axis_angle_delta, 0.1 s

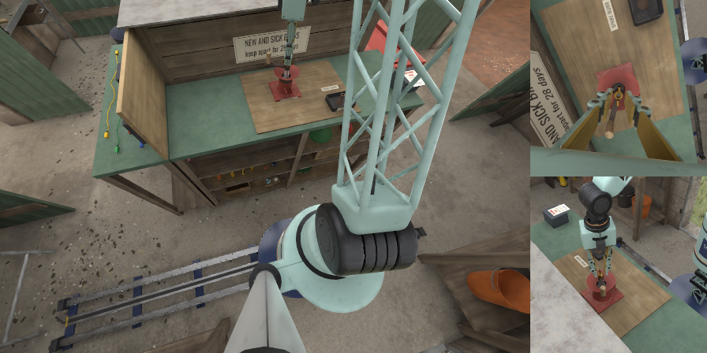R 825 -127 189, 0 0 -100, -90 43 1, 32. Camera 38 194 703, 40 -11 -91, -26 -97 0

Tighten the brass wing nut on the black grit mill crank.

gripper: 0.0
